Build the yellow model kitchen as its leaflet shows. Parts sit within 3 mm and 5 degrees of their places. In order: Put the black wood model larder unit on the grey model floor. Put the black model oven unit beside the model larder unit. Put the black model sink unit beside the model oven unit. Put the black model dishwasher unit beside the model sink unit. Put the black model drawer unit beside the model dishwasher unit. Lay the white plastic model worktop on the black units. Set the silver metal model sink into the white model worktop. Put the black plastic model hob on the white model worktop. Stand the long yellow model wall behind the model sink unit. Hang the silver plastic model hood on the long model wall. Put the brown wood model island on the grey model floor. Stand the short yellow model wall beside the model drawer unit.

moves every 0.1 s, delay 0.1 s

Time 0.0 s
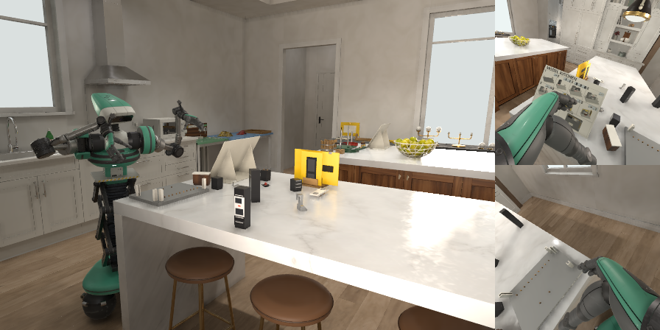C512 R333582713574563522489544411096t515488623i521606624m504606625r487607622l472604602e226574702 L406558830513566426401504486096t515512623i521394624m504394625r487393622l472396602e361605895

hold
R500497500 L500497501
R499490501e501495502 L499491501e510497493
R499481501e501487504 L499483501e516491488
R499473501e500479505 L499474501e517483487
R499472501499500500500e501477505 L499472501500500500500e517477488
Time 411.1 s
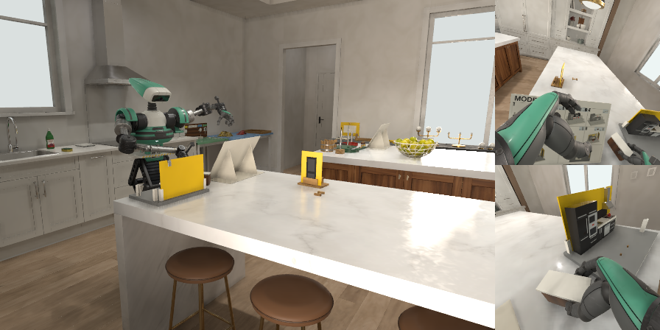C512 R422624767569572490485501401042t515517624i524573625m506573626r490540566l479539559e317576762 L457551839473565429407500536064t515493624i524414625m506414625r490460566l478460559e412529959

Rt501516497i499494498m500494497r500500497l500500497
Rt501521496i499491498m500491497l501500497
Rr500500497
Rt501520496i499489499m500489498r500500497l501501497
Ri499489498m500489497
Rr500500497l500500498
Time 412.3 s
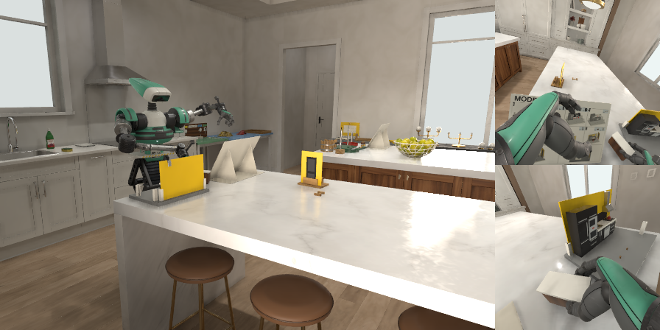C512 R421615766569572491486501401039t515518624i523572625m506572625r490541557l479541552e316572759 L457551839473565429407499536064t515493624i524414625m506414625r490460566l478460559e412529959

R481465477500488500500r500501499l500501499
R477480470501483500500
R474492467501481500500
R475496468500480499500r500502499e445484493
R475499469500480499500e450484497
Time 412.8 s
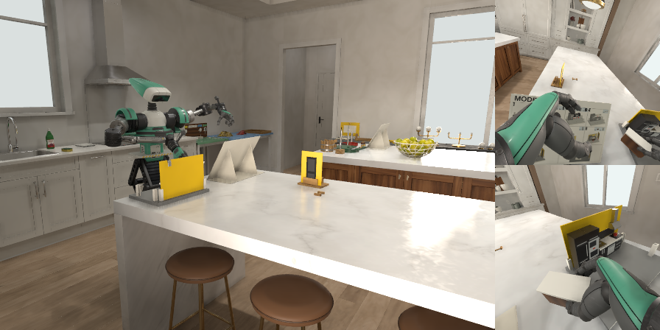C512 R412605754569572508511501401039t515518624i523572625m506572625r490542556l478542551e292563752 L457551839473565429407499536064t515493624i524414625m506414625r490460566l478460559e412529959

R476499469500480499500e456484500
R475500469500480500500
R476499470500480500500
R478499472500482500500
R481498474500484499500
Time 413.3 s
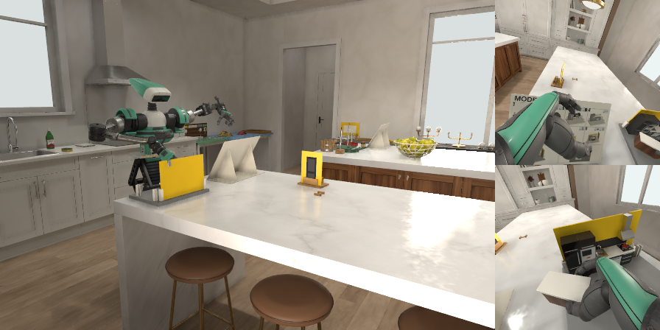C512 R399606740561572532545502411039t515518624i523572625m506572625r490543556l478542551e274555753 L457551839473565429407499536064t515493624i524414625m506414625r490460566l478460559e412529959

R482498476500485499500
R483499476500486500500e494501502
R484499477500486500500e497512502
R482500476500484500500
R479500473500482500500
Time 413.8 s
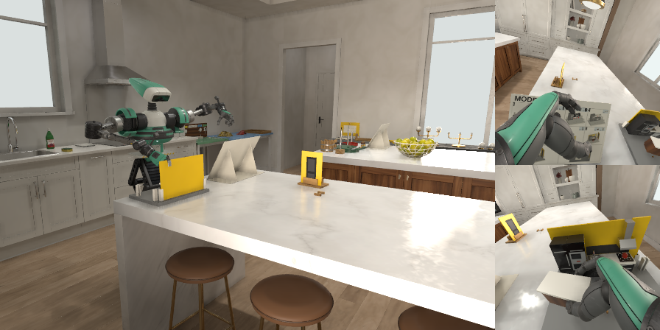C512 R391605728551572547566502425039t515518624i523572625m506572625r490543556l478542551e272557754 L457551839473565429407500536064t515493624i524414625m506414625r490460566l478460559e412529959

R480505475500483499500t503521495m499490497
R483514480500487499500
R489522488500493499500
R495524495500497500500
R499519500
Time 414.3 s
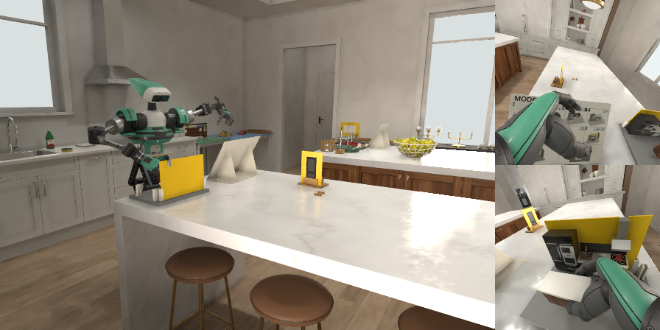C512 R382612718541571557581501441039t516519624i523572625m506572625r490543556l478542551e277564754 L457551839473565429407499536064t515493624i524414625m506414625r490460566l478460559e412529959

hold
hold
hold
hold
hold
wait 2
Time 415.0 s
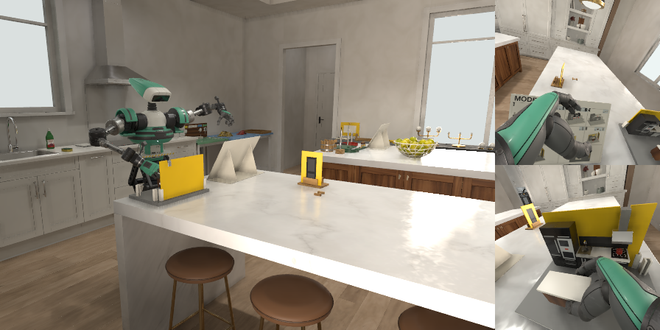C512 R382615718540571557581501441039t516519624i523572625m506572625r490543556l478542551e277565754 L457551839473565429407499536064t515493624i524414625m506414625r490460566l478460559e412529959

R500501500501500497500
R499503500503499495500
R499505500
R499504500t501520496
R500504500
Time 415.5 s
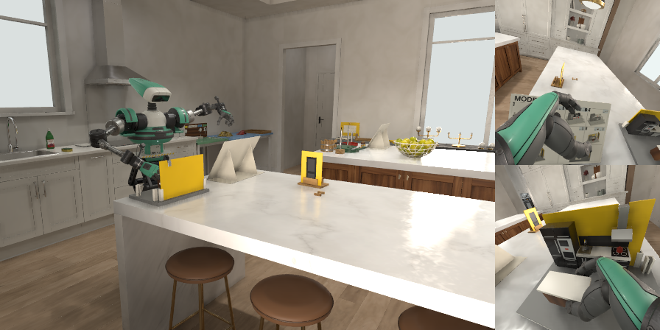C512 R382617718543568560582499442039t516519624i523572625m506572625r490543556l478542551e278567754 L457551839473565429407499536064t515493624i524414625m506414625r490460566l478460559e412529959

R500506500
R500508501
R499508501
R500505500
hold
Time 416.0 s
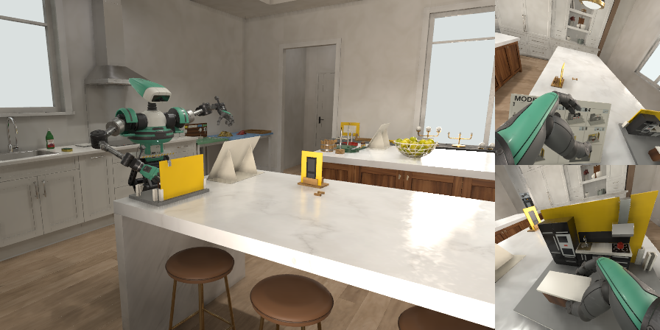C512 R382620718543568560581499442039t516518624i523572625m506572625r490543556l478542551e279568755 L457551839473565429407499536064t515493624i524414625m506414625r490460566l478460559e412529959

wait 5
Rt500511498i500495499m500495499
Rt500499500i500499500m500499500
Ri500501500m500501500
Rt500499500i500502500m500502500
Rt500499500i500502500m500502500
R500499500t500498500i500503500m500503500
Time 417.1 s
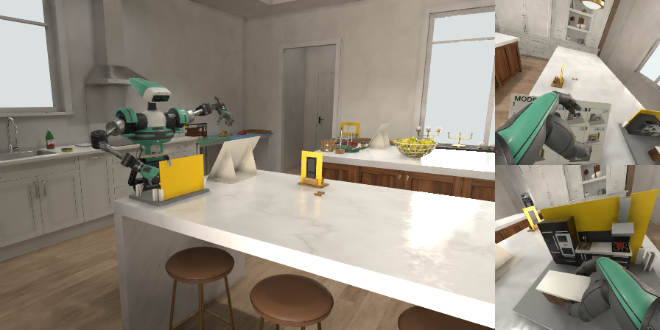C512 R382620718543568560582500442044t516516624i524575625m506574625r490543556l478542551e279569755 L457551839473565429407499536064t515493624i524414625m506414625r490460566l478460559e412529959

Rt499492500i500508500m500509500r500498504l500500502
Rt499493500i500509500m500509500r500499504l500499503
Rr500498507l501497504
Rt500499500r500500504l501498505
Rr500500503l500500503
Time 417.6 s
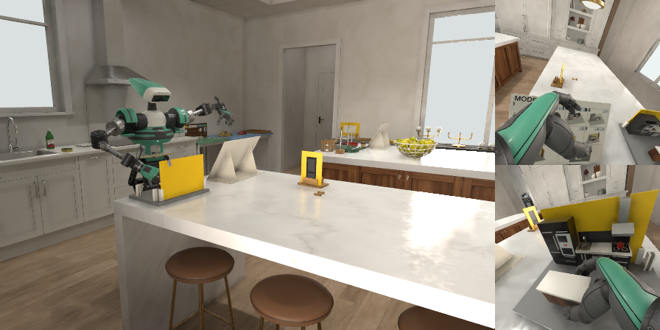C512 R382620718543568560582499442060t515509625i524584625m506584625r490541563l479539557e279569755 L457551839473565429407499536064t515493624i524414625m506414625r490460566l478460559e412529959

Rr500500502l500500503
Rr500500502
hold
Rr500499501l500500501
Rr500499501
R497494497r500499501
R493483492
R488471491500502500500e488484498
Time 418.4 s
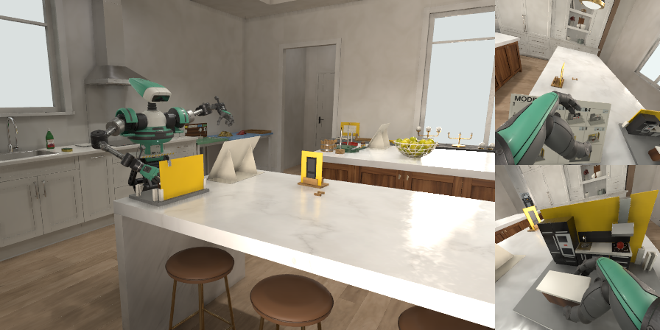C512 R381617717543568560582500442060t516509625i524584625m506584625r490540566l478539559e278567754 L457551839473565429407499536064t515493624i524414625m506414625r490460566l478460559e412529959

R484461496500506500500
R481456505501511500500
R480454516501515499500
R480455523502517499500
R480455526502517499500
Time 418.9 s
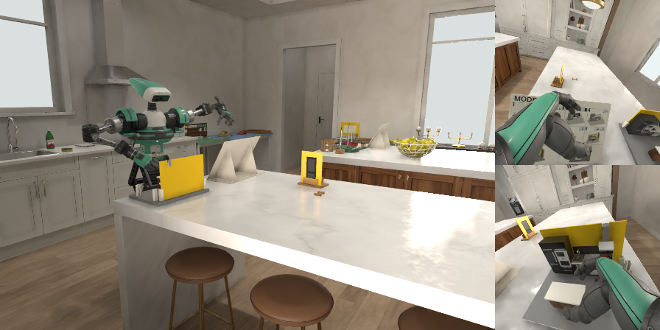C512 R372596720554567550568500427060t516509625i524584625m506584625r490540566l478539559e258555759 L457551839473565429407499536064t515493624i524414625m506414625r490460566l478460559e412529959

R481455527502517499500
R482455527502517498500
R483458525502516498500
R485463522502514499500
R488470518502511500500
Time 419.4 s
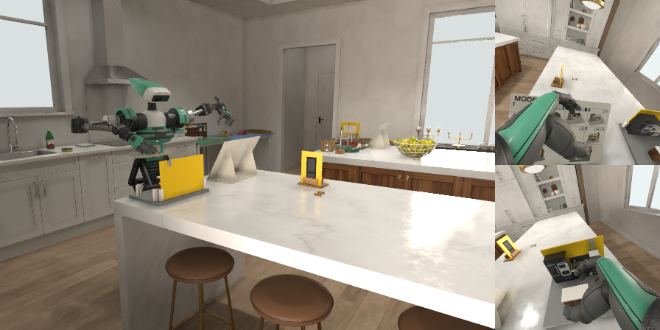C512 R364577731567565535546500411060t516509625i524584625m506584625r490540566l478539559e241547770 L457551839473565429407499536064t515493624i524414625m506414625r490460566l478460559e412529959

R491475514501509500500
R494483509501506499500
hold
R499498501
R500500499500500500500
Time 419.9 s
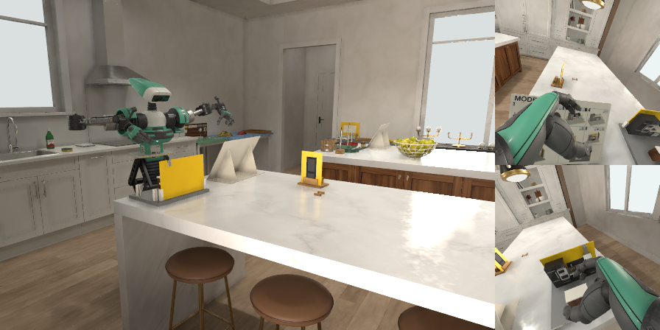C512 R360568736571565527535501406060t516509625i524584625m506584625r490540566l478539559e237545774 L457551839473565429407500536064t515493624i524414625m506414625r490460566l478460559e412529959

hold
R500500500
hold
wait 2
B499504498
B497511494
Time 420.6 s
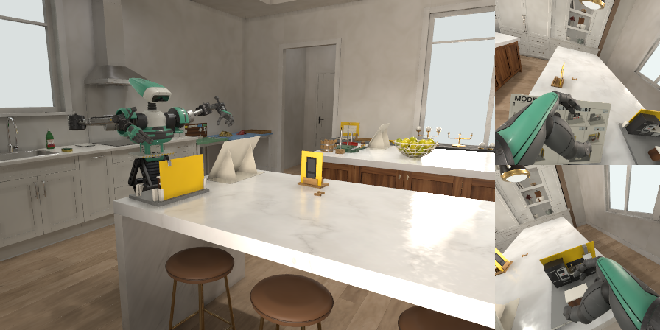C512 R360568736572564527535501406060t516509625i524584625m506584625r490540566l478539559e237545775 L457551838473566430407500536064t515493624i524414625m506414625r490460566l478460559e412529959

B494520490
B491527486
B489534483
B488539480
B487543478
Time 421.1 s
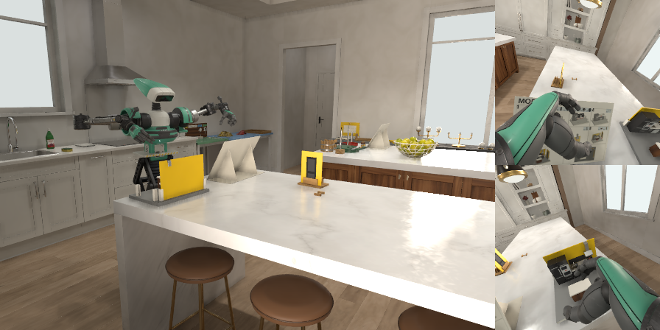C512 R361568748573565523530501405060t516509625i524584625m506584625r490540566l478539559e240545792 L463551845469565431409500540064t515493624i524414625m506414625r490460566l478460559e424529967

B486546476
B486548476
B486547476
B486545477
B487542478
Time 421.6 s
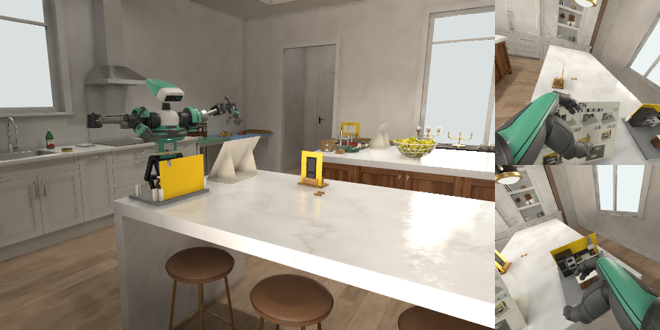C512 R363568767574565517522501402060t516509625i524584625m506584625r490540566l478539559e246545821 L473551856463565434412499548064t515493624i524414625m506414625r490460566l478460559e444529980

B488538480
B490532483
B492525487
B495518491
B497509495
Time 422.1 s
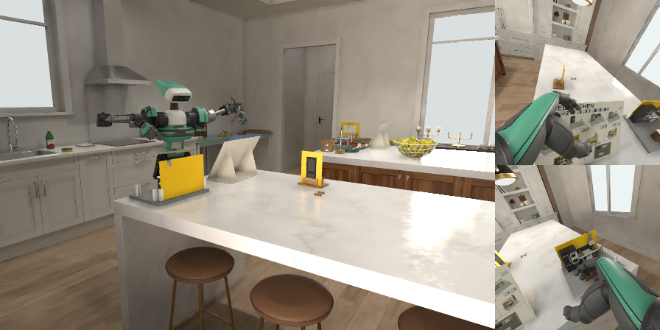C512 R365567779575565513516501401060t516509625i524584625m506584625r490540566l478539559e251545840 L480551862460565436415499553064t515493624i524414625m506414625r490460566l478460559e458529988

B498505498
B496507497
B493514492
B490522487
B487529484
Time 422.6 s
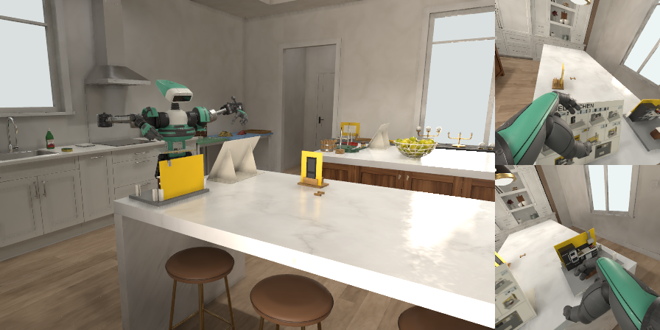C512 R364568784576564511514501401060t516509625i524584625m506584625r490540566l478539559e253545848 L482551864458566437417500555064t515493624i524414625m506414625r490460566l478460559e463529991

B484535481
B481539478
B480541476
B480543476
B480543476
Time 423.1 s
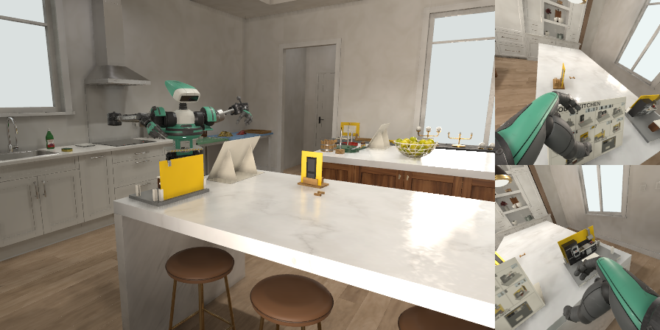C512 R367568802576565505506501400060t516509625i524584625m506584625r490540566l478539559e260545874 L489551873454565440421500561064t515493624i524414625m506414625r490460566l478460559e480529999

B480543476
B481540477
B483537479
B485532482
B488526486
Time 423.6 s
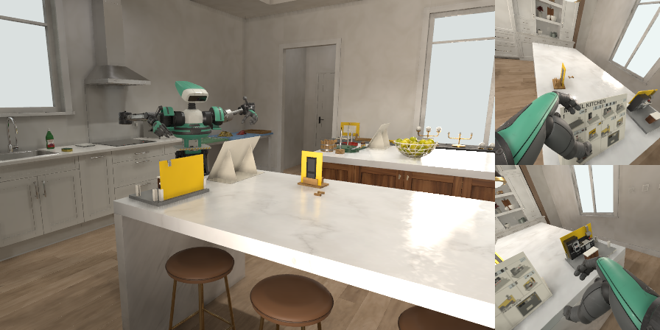C512 R370567821576565499499501400060t516509625i524584625m506584625r490540566l478539559e269545901 L498551882449565444426500567064t515493624i524414625m506414625r490460566l478460559e498529999

B491518490
B494511493
hold
B498506496
B495512492
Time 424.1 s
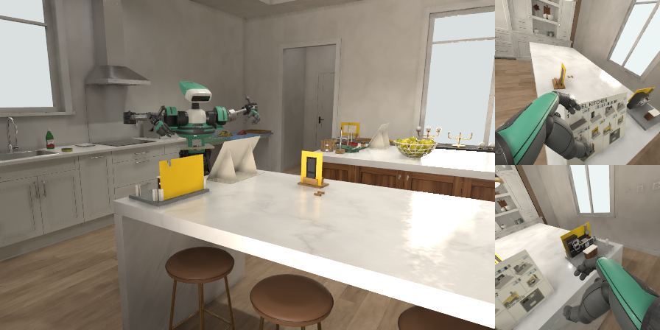C512 R371568825576565498496501400060t516509625i524584625m506584625r490540566l478539559e272545908 L500551884448565445427500569064t515493624i524414625m506414625r490460566l478460559e504529999

B491521485
B487528480
B485535476
B483540473
B482542471
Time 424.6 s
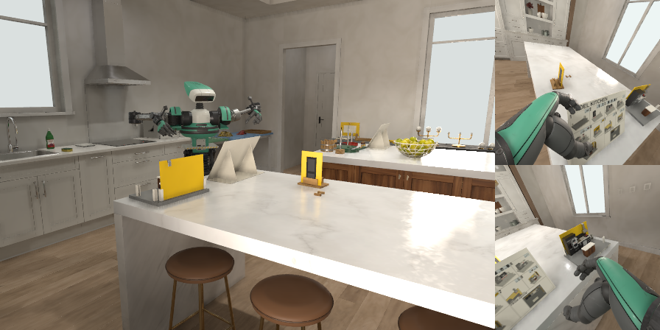C512 R373568839576565492489501401060t516509625i524584625m506584625r490540566l478539559e280545928 L506551888444565449432500574064t515493624i524414625m506414625r490460566l478460559e519529999

B482543469
B482543469
B483542470
B483539473
B485534476
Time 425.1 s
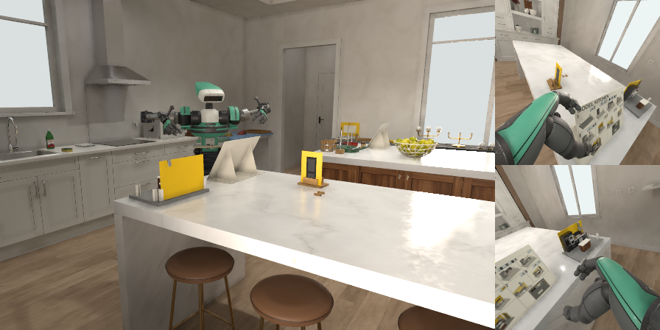C512 R378568859574565484478501402060t516509625i524584625m506584625r490540566l478539559e294545956 L516551892439565456441500581064t515493624i524414625m506414625r490460566l478460559e541529999

B488528481
B492521486
B495513491
B497506495
B498506494
